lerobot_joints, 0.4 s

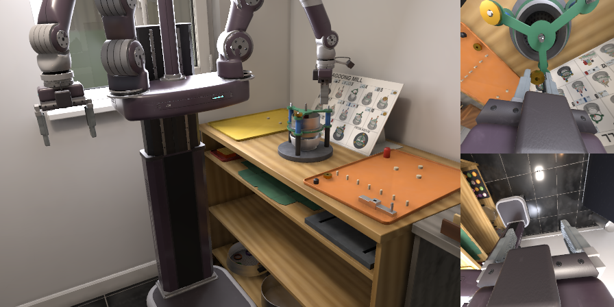R joints 43 -2 33 113 0 36 -43, 273 -389 300, 0 0 -100, 0 -100 0, 94. L joints 78 18 34 101 0 27 148, 130 531 220, 0 0 -100, -72 69 0, 28. Torso joints 873. Base. Camera 1229 -448 572, -83 42 -36, 47 88 -5
{"right_j1.pos": 43.4, "right_j2.pos": -1.6, "right_j3.pos": 32.8, "right_j4.pos": 113.2, "right_j5.pos": 0.0, "right_j6.pos": 35.7, "right_j7.pos": -43.4, "right_grip.pos": 100, "left_j1.pos": 78.4, "left_j2.pos": 18.1, "left_j3.pos": 33.6, "left_j4.pos": 101.4, "left_j5.pos": -0.2, "left_j6.pos": 27.0, "left_j7.pos": 148.2, "left_grip.pos": 30, "t1.pos": 873.3, "forward.pos": 0.0, "left.pos": 0.0, "turn_left.pos": 0.0}

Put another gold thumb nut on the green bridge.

{"right_j1.pos": 43.4, "right_j2.pos": -1.6, "right_j3.pos": 32.8, "right_j4.pos": 113.2, "right_j5.pos": 0.0, "right_j6.pos": 35.7, "right_j7.pos": -43.4, "right_grip.pos": 100, "left_j1.pos": 79.3, "left_j2.pos": 18.1, "left_j3.pos": 33.0, "left_j4.pos": 100.9, "left_j5.pos": -0.5, "left_j6.pos": 28.1, "left_j7.pos": 149.7, "left_grip.pos": 0, "t1.pos": 873.3, "forward.pos": 0.0, "left.pos": 0.0, "turn_left.pos": 0.0}
